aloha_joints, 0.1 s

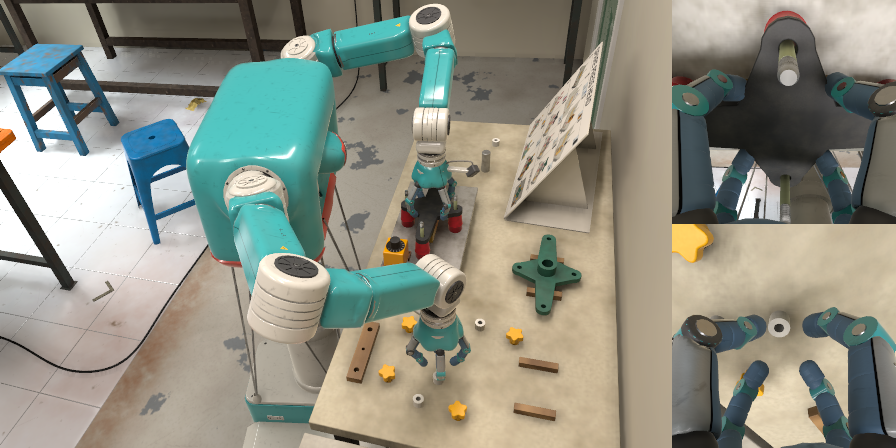R joints 97 91 -115 123 -88 60 -137, 360 -393 56, 0 -1 -100, 100 7 -1, 39, tips 0 -26 123, 27 0 123, 0 26 123, -26 0 122. L joints 102 26 -87 104 -81 75 41, 351 -8 106, -1 0 -100, 56 -83 -1, 72, tips 0 44 123, 40 0 123, 0 -42 123, -45 0 123. Torso joints 395. Base. Camera 361 -1049 983, -17 74 -66, 99 11 -13
[1.778, 0.449, -1.514, 1.816, -1.414, 1.313, 0.715, 0.57, 0.000, 0.044, 0.123, 0.040, 0.000, 0.123, 0.000, -0.042, 0.123, -0.045, 0.000, 0.123, 1.694, 1.581, -2.000, 2.153, -1.537, 1.046, -2.392, 0.31, 0.000, -0.026, 0.123, 0.027, 0.000, 0.123, 0.000, 0.026, 0.123, -0.026, 0.000, 0.122, 0.395, 0.000, 0.000, 0.000]

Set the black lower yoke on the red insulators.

[1.781, 0.450, -1.512, 1.817, -1.413, 1.315, 0.717, 0.45, 0.000, 0.011, 0.112, -0.009, -0.004, 0.096, 0.000, 0.009, 0.094, 0.007, -0.004, 0.096, 1.685, 1.577, -2.002, 2.149, -1.544, 1.037, -2.392, 0.27, 0.000, -0.022, 0.123, 0.023, 0.000, 0.123, 0.000, 0.022, 0.123, -0.023, 0.000, 0.122, 0.395, 0.000, 0.000, 0.000]
